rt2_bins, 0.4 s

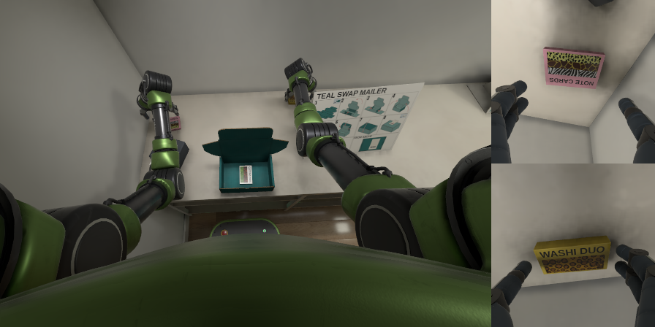R 761 -315 32, 28 -2 -96, 6 100 0, 107, tips 0 -63 145, 12 62 147, -12 61 147. L 649 345 93, 26 4 -96, -18 98 0, 117, tips 0 68 145, 12 -66 147, -12 -66 147. Base. Camera 94 -3 793, 38 -2 -92, -6 -100 0

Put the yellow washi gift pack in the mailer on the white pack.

0 128 128 122 128 128 128 40 128 130 128 128 126 128 128 127 128 128 128 128 128 128 128 20 128 128 128 128 128 128 128 128 128 128 128 128
